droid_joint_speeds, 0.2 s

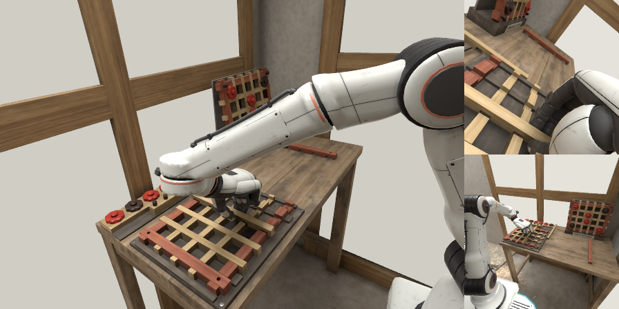R joints -17 21 98 -76 103 96, 585 -18 50, 0 -19 -98, -11 -98 19, 12, tips 22 51 175, 34 84 178, 9 85 177, -14 60 80, -31 59 72. Torso joints 343. Base. Camera 250 480 524, 50 -75 -44, -84 -53 -6

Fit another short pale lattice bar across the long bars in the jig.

[-0.02, 0.03, -0.03, -0.01, 0.02, -0.03, 1.00, 0.000, 0.000, 0.000, 0.000, 0.000, 0.000, 0.000, 0.000, 0.000, 0.000, 0.000, 0.000, 0.000, 0.000, 0.000, 0.000, 0.000, 0.000, 0.00]
